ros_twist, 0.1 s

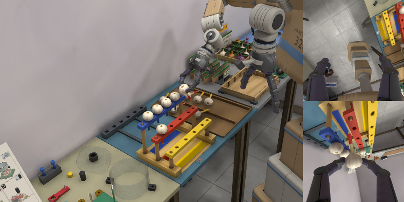R 432 -318 254, 71 22 -67, -12 97 19, 36, tips 0 -27 146, 0 26 146. L 399 92 430, 0 0 -100, 0 -100 0, 126, tips 0 75 146, 0 -74 147. Base. Camera 989 771 994, -29 -79 -54, -91 40 -8

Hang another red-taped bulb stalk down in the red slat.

right_twist: {linear: {x: 0.165, y: 0.165, z: 0.005}, angular: {x: 0.25, y: -0.90, z: -0.13}}
right_gripper: {position: 0.021}
right_thumb: {thumb_x: 0.000, thumb_y: 0.000, thumb_z: 0.000}
right_index: {index_x: 0.000, index_y: 0.000, index_z: 0.000}
left_twist: {linear: {x: 0.000, y: 0.000, z: 0.000}, angular: {x: 0.00, y: 0.00, z: 0.00}}
left_gripper: {position: 0.126}
left_thumb: {thumb_x: 0.000, thumb_y: 0.000, thumb_z: 0.000}
left_index: {index_x: 0.000, index_y: 0.000, index_z: 0.000}
cmd_vel: {linear: {x: 0.000, y: 0.000}, angular: {z: 0.00}}
